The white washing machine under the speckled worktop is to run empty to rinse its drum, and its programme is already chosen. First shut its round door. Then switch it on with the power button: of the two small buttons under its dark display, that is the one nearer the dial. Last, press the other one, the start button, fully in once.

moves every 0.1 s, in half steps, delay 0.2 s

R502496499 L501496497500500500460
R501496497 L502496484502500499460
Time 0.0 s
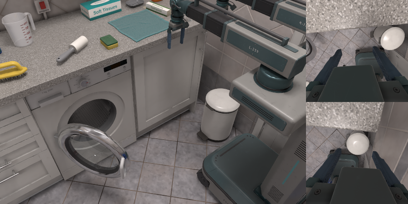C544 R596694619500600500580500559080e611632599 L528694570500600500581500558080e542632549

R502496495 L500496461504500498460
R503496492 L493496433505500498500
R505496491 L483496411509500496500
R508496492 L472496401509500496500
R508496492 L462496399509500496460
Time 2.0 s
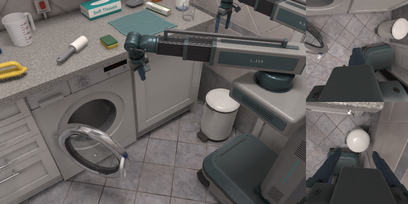C544 R601694612500600500580500559080e616632592 L479691485513595528579473554000e498632466

R507498490 L437492416507500497500
R508498492 L435490417507500497500
R508498492 L435490417507500497500
R508498492 L433490418507500497500
R508498492 L433490416507500497500
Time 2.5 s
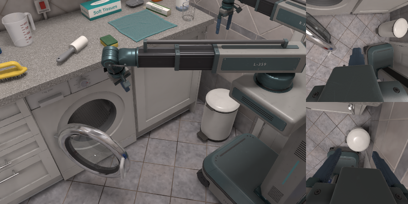C544 R602694610500600500580500559080e617632590 L461690463517592535578466552000e479632444

R508498492 L433490418506500499500
R508498492 L435490417505500498500
R508498492 L433490418507500497500
R508498492 L432488419507500497500
R508498492 L440490428505498498500
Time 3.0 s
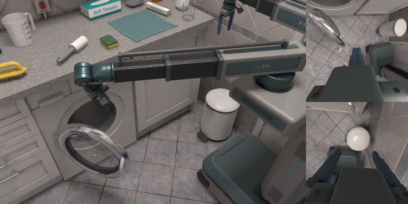C544 R603694608500600500580500559080e619632588 L443688441519589541577460550000e458632422

R506498493 L455490441505498498500
R505498496 L473492464
L489494485
hold
hold
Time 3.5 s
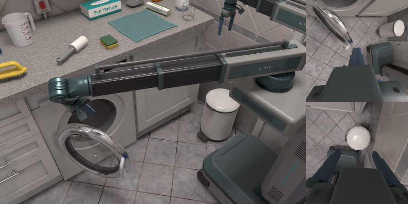C544 R604694606500600500580500559080e620632587 L434687431520587544576457549000e446632408

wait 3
R504498500
hold
R504498500
hold
hold
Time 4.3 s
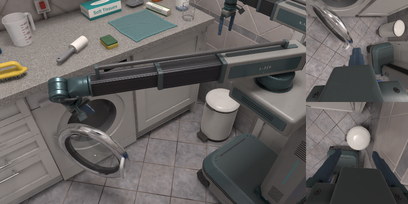C544 R604694607500600500580500559080e620632587 L434687431520587544576458549000e446632409

hold
R502500499 L502498499
R502506499e500508500 L502504499e500508500
R502514499e500516500 L502514499e500516500
R503524501e500526500 L503522501e500526500
R503532501e500534500 L503528501e500534500
R502538499e502540499 L503536501e500540500
R504544498e502544499 L504544498e501544502
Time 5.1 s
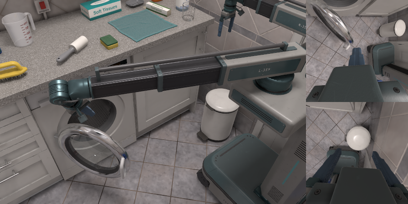C544 R604698607500600500580500559080e620637587 L434691431520587544576458549000e446637409

R502552499e502546499 L504550498e502546504
R503558501e500546500 L502556499e503546507
R503558501e500546500 L503554501e502546505
R502558499e500546500 L503554501e502546504
R502556499e500546500 L502550499e500546500
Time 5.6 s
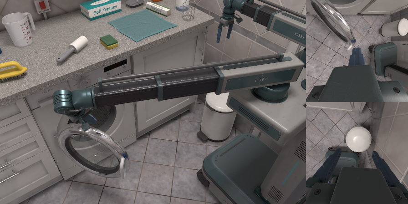C544 R604710606500600500580500559080e620649587 L434703431520588543576459550000e447649409

R502556499e500546500 L502548499e497546499
R503558501e500544500 L502552499e500544500
R503558501e500546500 L502552499e501546502
R502558499e500546500 L503552501e501546502
R502558499e500546500 L502552499e501546502
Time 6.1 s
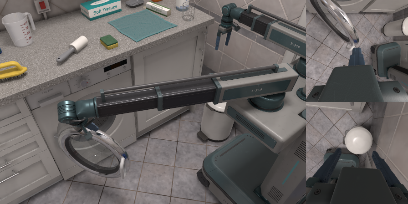C544 R605724607500600500580500559080e620661587 L434717431519588542577459550000e447661409

R502558499e500544500 L502552499e501544502
R503554501e500544500 L502548499e499544498
R502556499e500546500 L503548501e500546500
R502556499e500546500 L502550499e500546500
R502556499e500546500 L502550499e501546502
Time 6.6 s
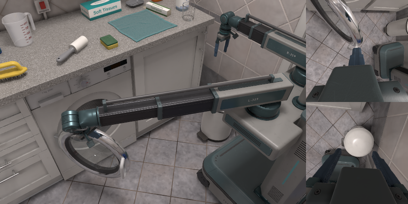C544 R605735607500600500580500559080e620674587 L434728431520588543576459550000e447674409

R503556501e500546500 L502550499e501546502
R503556501e500544500 L503550501e501544502
R502558499e500546500 L503552501e501546502
R502556499e500544500 L502550499e501544502
R502558499e500546500 L502552499e500546500
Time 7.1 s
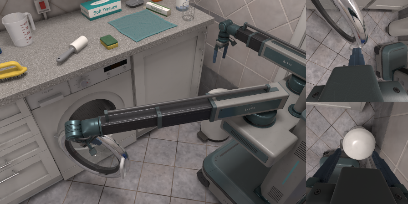C544 R605748607500600500580500559080e620686587 L434741431520588543576459550000e447686409

R502558499e500546500 L502552499e500546500
R502556499e500546500 L502550499e501546502
R501558502e500546500 L502550499e498546501
R501556502e500546500 L502550499e500546500
R502556499e500546500 L503550501e500546500
